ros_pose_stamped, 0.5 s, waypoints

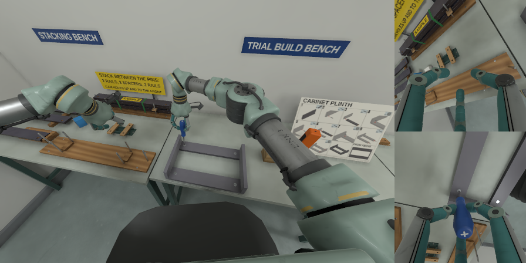R 599 35 160, -6 0 -100, -88 47 5, 21, tips 0 -16 145, 18 10 145, -16 12 144. L 564 332 248, 54 8 -84, -22 -95 -23, 48, tips 0 31 146, 28 -16 147, -28 -16 146. Base. Camera 107 -3 623, 70 -5 -71, -7 -100 0
right_pose: {position: {x: 0.5986, y: 0.0351, z: 0.1596}, orientation: {x: 0.516, y: -0.856, z: -0.015, w: 0.025}}
right_gripper: {position: 0.0211}
right_thumb: {thumb_x: 0.0000, thumb_y: -0.0156, thumb_z: 0.1449}
right_index: {index_x: 0.0177, index_y: 0.0100, index_z: 0.1448}
right_middle: {middle_x: -0.0159, middle_y: 0.0117, middle_z: 0.1442}
left_pose: {position: {x: 0.5640, y: 0.3316, z: 0.2484}, orientation: {x: -0.948, y: 0.138, z: -0.275, w: 0.080}}
left_gripper: {position: 0.0475}
left_thumb: {thumb_x: 0.0000, thumb_y: 0.0314, thumb_z: 0.1461}
left_index: {index_x: 0.0277, index_y: -0.0159, index_z: 0.1465}
left_middle: {middle_x: -0.0277, middle_y: -0.0159, middle_z: 0.1465}
base: {forward: 0.0000, left: 0.0000, turn_left: 0.000}

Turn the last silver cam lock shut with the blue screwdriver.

right_pose: {position: {x: 0.5968, y: 0.0332, z: 0.1552}, orientation: {x: 0.346, y: -0.938, z: -0.019, w: 0.023}}
right_gripper: {position: 0.0062}
right_thumb: {thumb_x: -0.0010, thumb_y: -0.0042, thumb_z: 0.1397}
right_index: {index_x: -0.0070, index_y: 0.0016, index_z: 0.1318}
right_middle: {middle_x: 0.0050, middle_y: 0.0006, middle_z: 0.1320}
left_pose: {position: {x: 0.5645, y: 0.3316, z: 0.2481}, orientation: {x: -0.948, y: 0.138, z: -0.275, w: 0.080}}
left_gripper: {position: 0.0469}
left_index: {index_x: 0.0276, index_y: -0.0162, index_z: 0.1461}
left_middle: {middle_x: -0.0277, middle_y: -0.0161, middle_z: 0.1461}
base: {forward: 0.0000, left: 0.0001, turn_left: 0.000}
